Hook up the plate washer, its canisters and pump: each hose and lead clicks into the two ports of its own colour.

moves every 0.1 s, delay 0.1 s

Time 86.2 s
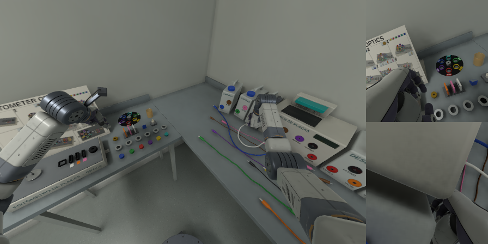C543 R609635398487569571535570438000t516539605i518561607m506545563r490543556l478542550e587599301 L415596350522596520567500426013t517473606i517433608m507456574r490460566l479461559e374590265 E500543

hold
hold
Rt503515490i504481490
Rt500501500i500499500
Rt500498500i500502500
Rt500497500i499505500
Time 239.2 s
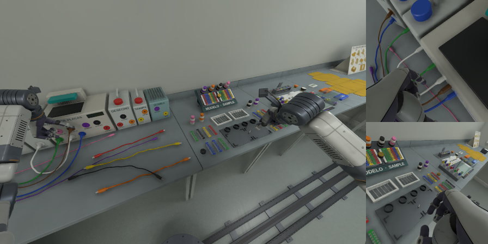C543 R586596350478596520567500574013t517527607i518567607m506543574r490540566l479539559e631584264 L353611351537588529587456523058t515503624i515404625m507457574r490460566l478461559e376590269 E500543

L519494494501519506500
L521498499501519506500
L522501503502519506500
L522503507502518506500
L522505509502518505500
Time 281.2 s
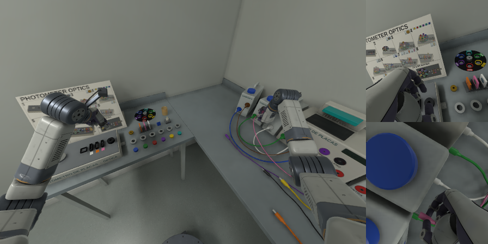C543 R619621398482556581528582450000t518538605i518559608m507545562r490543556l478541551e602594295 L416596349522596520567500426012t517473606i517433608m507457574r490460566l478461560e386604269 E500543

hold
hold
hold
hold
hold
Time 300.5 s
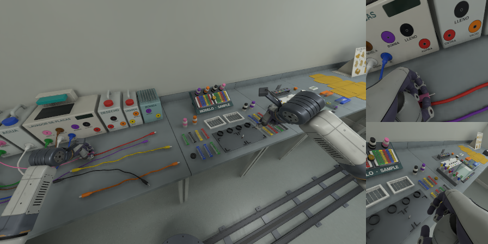C543 R586596350478596519567500574013t517527606i517567608m506544574r490540566l479539560e631583265 L379645342525596516553500415000t517461604i518439610m506456565r490459557l479459553e388618233 E500543

L492471498
L486463496
L478461493m500499499r500498499
L471466492499497500500
L467473491499494500500
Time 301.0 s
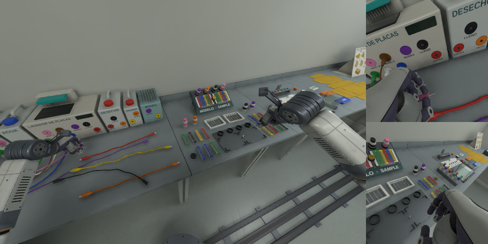C543 R586596350478596519567500574013t517528606i517567608m506544574r490540566l479539560e631583265 L372629340525596516554500416000t517460604i518438610m506455563r490458556l478459551e383612234 E500543

L469482491499490499500
L472488491498487499500
L476493492498483499500
L480495494498481499500
L483497495498481499500
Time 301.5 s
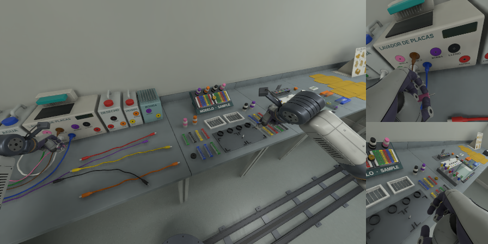C543 R586596350478596519567500574013t517527606i517567608m506544574r490540566l479539560e631583265 L357622336523596519571497429000t517460604i518438610m506455563r490457556l478459551e379608234 E500543

L484497495497481499500
L484497495497481499500
L484496495498481499500
L483497495498480498500
L483497496498480498500e497495509
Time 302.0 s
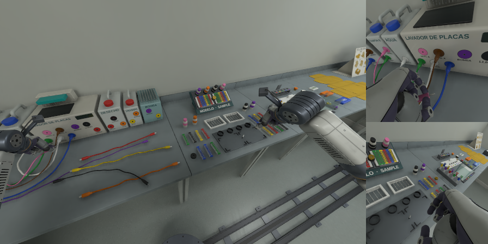C543 R586596350478596519567500574013t517527606i517567608m506544574r490540566l479539560e631583265 L349620333518596522590493457000t517460604i518438610m506455563r490457556l478459551e379608237 E500543

L483497496498480498500e496494509
L483497496498481498500
L484498496499481498500
L483498497499481498500
L483499499499481498500
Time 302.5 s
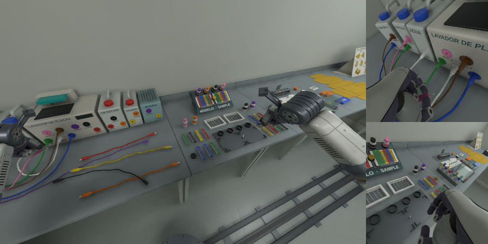C543 R586596350478596519567500574013t517527606i517567608m506544574r490540566l479539560e631583265 L340619331514596525599488490000t517460604i518438610m506455563r490457556l478459551e377606242 E500543

L484500501499481498500
L485502504499480498500
L487504507499481498500
L489506509499483498500
L491507510500486498500
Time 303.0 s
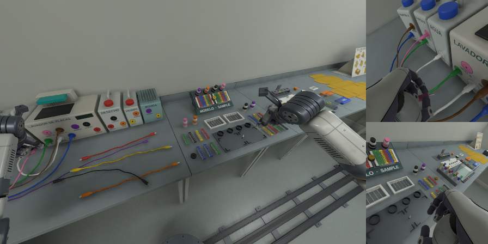C543 R586596350478596519567500574013t517527606i517567608m506544574r490540566l479539560e631583265 L333620333509596528596484523000t517460604i518438610m506455563r490457556l478459551e378604252 E500543

L494507510500489499500
L496506509500493499500
L498504506500497500500
hold
hold
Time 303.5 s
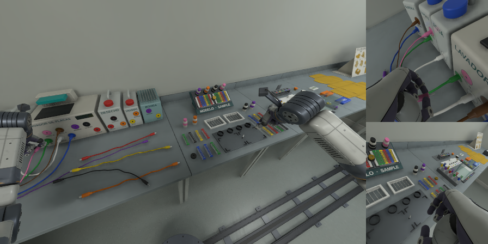C543 R586596350478596519567500574013t517527606i517567608m506544574r490540566l479539560e631583265 L330623337507596529592483536000t517460604i518438610m506455563r490457556l478459551e379602259 E500543

hold
L500500499
L501500495500501500500
L503501489500502501500
L505503482500506502500
L506506475500510503500e496509464
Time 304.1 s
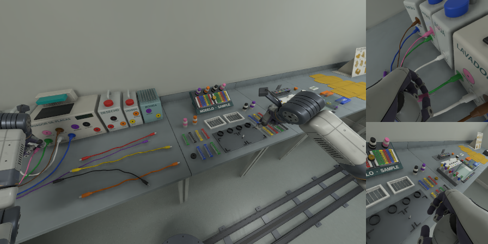C543 R586596350478596519567500574013t517528606i517567608m506544574r490540566l479539560e631583265 L331623335507596529592483534000t517460604i518438610m506455563r490457556l478459551e379603257 E500543

L506509470500514504500
L505512467501516506500
L505517469501518506500
L503521472501519506500
L502525478501518506500
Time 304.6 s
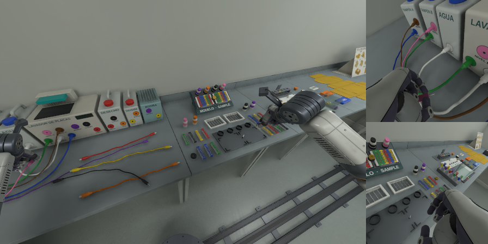C543 R586596350478596519567500574013t517528606i517567608m506544574r490540566l479539560e631583265 L333628321505596528599491511000t517460604i518438610m506455563r490457556l478459551e380609236 E500543

L501526484502515505500
L501525490501511504500
L500523494501508503500e508503483
L500520498501505502500
L500516499
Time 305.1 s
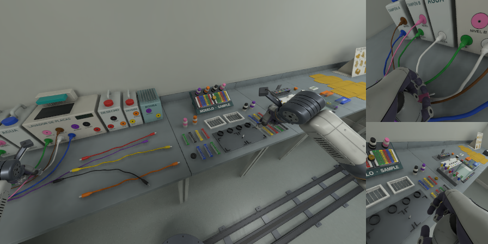C543 R586596350478596519567500574013t517528606i517567608m506544574r490540566l479539560e631583265 L334640313505596528599499487000t517460604i518438610m506455563r490457556l478459551e386614220 E500543

L500511500
L500507500500500500500
L500505500
hold
hold
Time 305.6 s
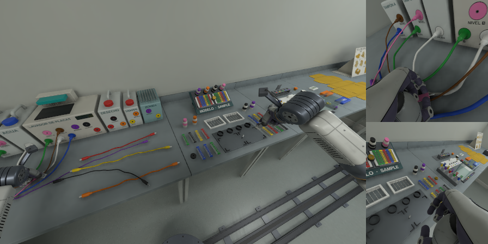C543 R586596350478596519567500574013t517528606i517567608m506544574r490540566l479539560e631583265 L334645313504596529599501485000t517460604i518438610m506455563r490457556l478459551e387615219 E500543

hold
L499501500500500500500
hold
hold
hold
L500500500500500500500
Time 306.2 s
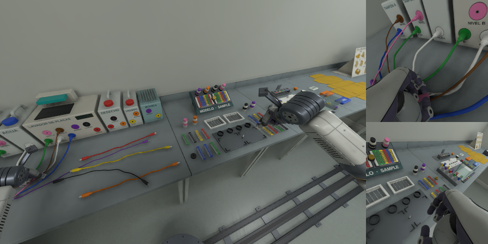C543 R586596350478596519567500574013t517527606i517567608m506544574r490540566l479539560e631583265 L334645313504595530599501485000t517460604i518438610m506455563r490457556l478459551e387615218 E500543

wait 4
L500502500t505477483i508532474m500500501l500500501
L500503500500500499500t503487493i504521486m500501505r500502504
L500504500499500499500t502504501i501503495m500502508r500504506l501502504
Lt500512502i499495498m500503509r500502509l501502507
Lt500512502i498492499m500500507
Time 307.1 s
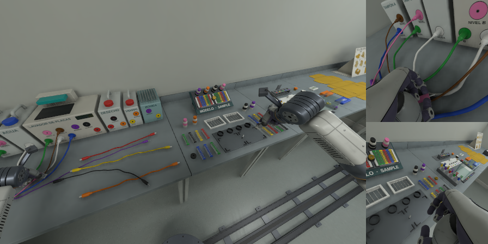C543 R586596350478596519567500574013t517527606i517567608m506544574r490540566l479539560e631583265 L334645313504596529599501485000t518463605i519440607m506456569r490460560l478460553e387615219 E500543

Lt499512502i498491501
Lt500504500i499493501m500499502r500500502l500500502
Lt500500499m500500502
Li499497501
L500502501i499499501
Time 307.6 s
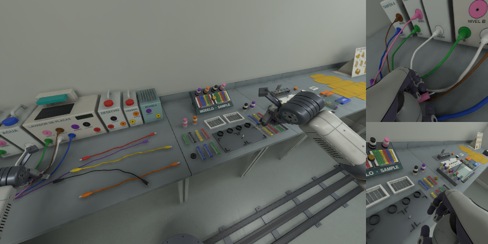C543 R586596350478596519567500574013t517527606i517567608m506544574r490540566l479539560e631583265 L334645313504596529599500485015t517474606i517431607m506457574r490460566l479461559e387615219 E500543

Lt500499500
Li499500501
hold
Li500501501
L500501500
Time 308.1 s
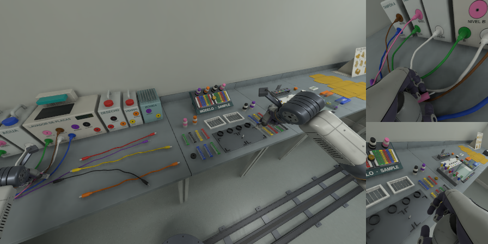C543 R586596350478596519567500574013t517527606i517567608m506544574r490540566l479539560e631583265 L334645313504596529599501485013t517473606i517431607m506457574r490460566l479461559e387615219 E500543

L500498500500500499500i500501501
L500493499i500502501m499499501
L499486497
L499480493i500501500m500500499
L499478491i500501499
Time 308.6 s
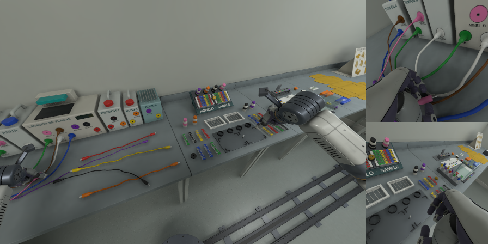C543 R586596350478596519567500574013t517527606i517567608m506544574r490540566l479539560e631583265 L334641312505596529599500485013t517472606i517433609m506456575r490460566l479461559e387614218 E500543

L499481491
L498486492i500500499
L499490494
hold
L500499499
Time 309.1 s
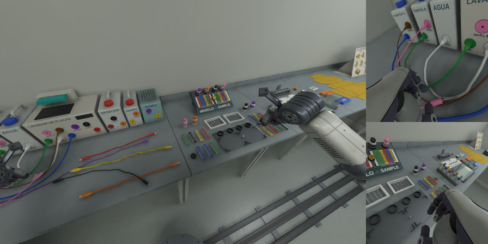C543 R586596350478596519567500574013t517527606i517567608m506544574r490540566l479539560e631583265 L333634308505596529599500485012t517472606i517433608m506457574r490460566l479461559e385612216 E500543

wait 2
L500504501497500501500t500496500i500505500
L500508502494501501500t501493498i501507497m500500499r500500499
L500513504490502502500t500496500i500504500m500500501r500500499
L500518505488503502500t501491497i502509496m500500499l500500499e487489510
L500519504489503502500t500501501i500499501m500500501r500500501l500500501
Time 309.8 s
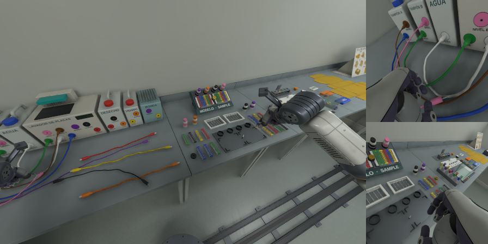C543 R586596350478596519567500574013t517527606i517567608m506544574r490540566l479539560e631583265 L333637309504598521599500483005t518467605i518439606m506457574r490460566l479461559e384611218 E500543

L499518502492502502500t500496498i501507498m500500499r500500499l500500499
L500513501496501501500t500504502i499496502m500500501r500500501l501500501
L500509501i499497502
L501506500t500504502i499495502
L500503500
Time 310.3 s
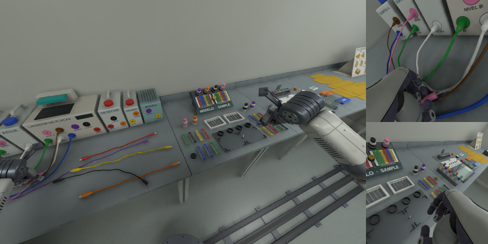C543 R586596350478596519567500574013t517528606i517567608m506544574r490540566l479539560e631583265 L333644309502600509598500480003t518467606i518440607m506457574r490460566l479461559e381609221 E500543

Lt500501500
hold
hold
Lt500495500i501505500
hold
hold
